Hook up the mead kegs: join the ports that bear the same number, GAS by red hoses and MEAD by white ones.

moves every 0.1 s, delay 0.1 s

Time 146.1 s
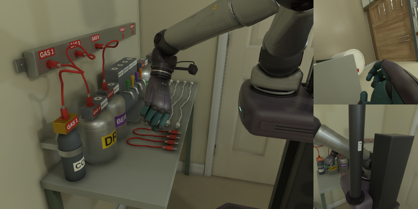C524 R493582398459590514520523405015t517526607i517568608m506544574r490540566l479539560e557491357

R495524455493516479500e490516495
R495524456493516480500e488516496
R495524456493516480500e487516497
R495524456492516480500e485517498
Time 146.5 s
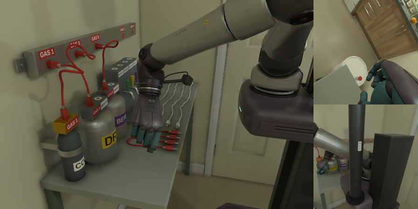C524 R492590384483598512507513401015t517526607i517568608m506544574r490540566l479539560e554496355

R496524456492516480500
R496524456492516480500
R496524456493516480500
R495523457493515480500
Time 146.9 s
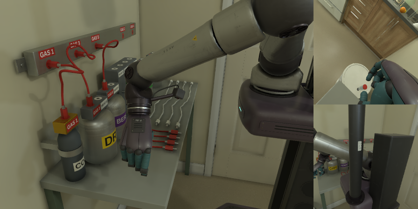C524 R490598370506600504492505400015t517526607i517568608m506544574r490540566l479539560e549501354

R496521461494514482500
R497517468495511485500
R498511478496508490500e491513500
hold
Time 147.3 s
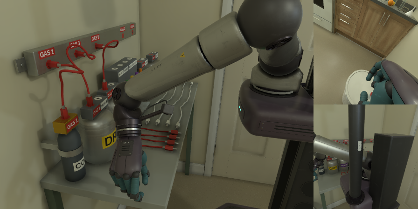C524 R489605357526597495478501402015t517526607i517568608m506544574r490540566l479539560e544506355

R500502495
hold
hold
hold
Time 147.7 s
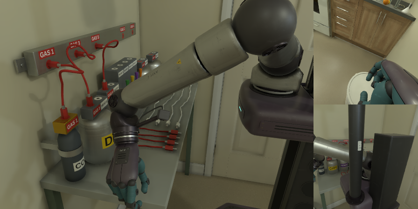C524 R489607354530595492474500403015t517526607i517568608m506544574r490540566l479539560e543508355

B500497500
B500490500
B500478501
B500466501
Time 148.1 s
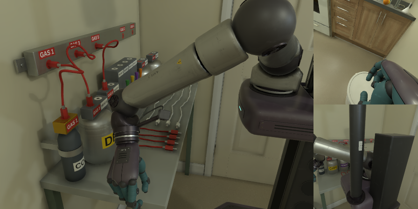C524 R490607355530595492474500403015t517526607i517568608m506544574r490540566l479539560e543509356

B500455501
B501447501
B501440502
B501435502
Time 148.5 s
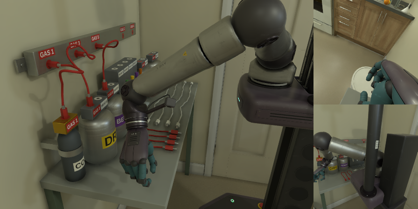C524 R495607374530595492474500403015t517526607i517568608m506544574r490540566l479539560e548508373

B501432502
B501431502
B501432502
B500436502
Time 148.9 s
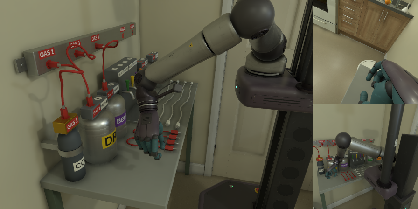C524 R503607401530595492475500403015t517526607i517568608m506544574r490540566l479539560e555508400

B500441502
B501448501
B501457501
B501467501
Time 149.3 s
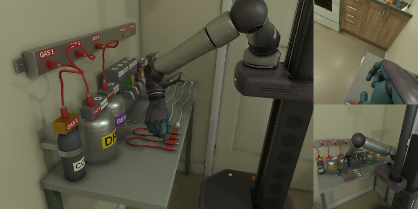C524 R509607424530595492475500403015t517526607i517568608m506544574r490540566l479539560e562509424

B500478501
B500490500
hold
hold
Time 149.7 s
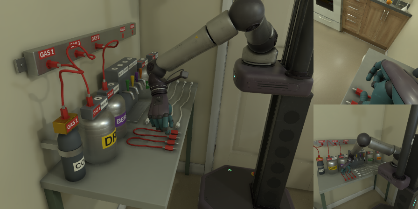C524 R511607431530595492476500403015t517526607i517568608m506544574r490540566l479539560e565509434

hold
hold
hold
hold
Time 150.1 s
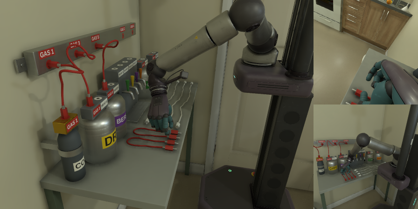C524 R511607431530595493476500403015t517526607i517568608m506544574r490540566l479539560e565509433

hold
R491514498500499500500
R482526496
R482527496
R488517497
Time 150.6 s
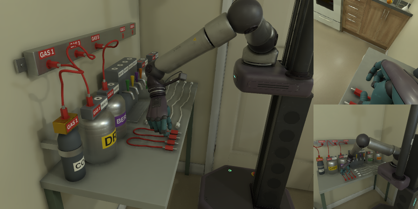C524 R509610430530595493476500403015t517526607i517568608m506544574r490540566l479539560e562511434

hold
hold
hold
hold
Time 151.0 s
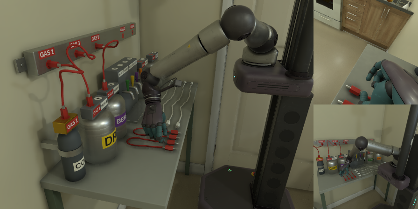C524 R506614430530595493476500403015t517526607i517568608m506544574r490540566l479539560e559515435

R503505502t500499500i500501500
R506511502
R509519503499501500500
R511522502499502500500
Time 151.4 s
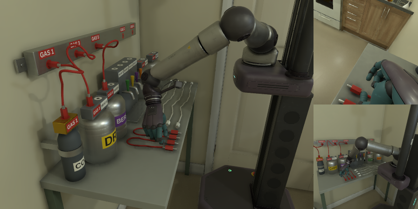C524 R506616430530595493476500403016t517525607i517568608m506544574r490540566l479539560e559516435

R509521501
R507517498500503500500
R503512494500503500500e504508495
R501509492500504500500
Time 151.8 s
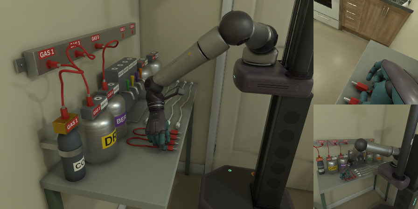C524 R509623430530595491474500403016t517525607i517569608m506544574r490540566l479539560e559519434

R499509492500505501500
R499510492500506501500
R500511494
R501511495499503500500
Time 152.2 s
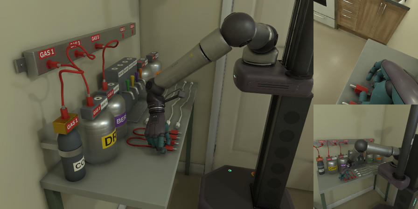C524 R508624427529595491469500405016t519525607i517569608m506544574r490540566l479539560e560520433

R502511497499502500500
Rt497501499
hold
Rt496500500
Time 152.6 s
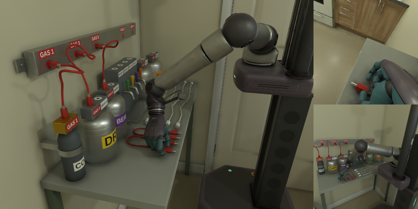C524 R507625425529595492467502405015t518526606i517569608m506544574r490540566l479539560e561520432

Rt498499501
Rt501499500
Rt501504501i500495500
hold
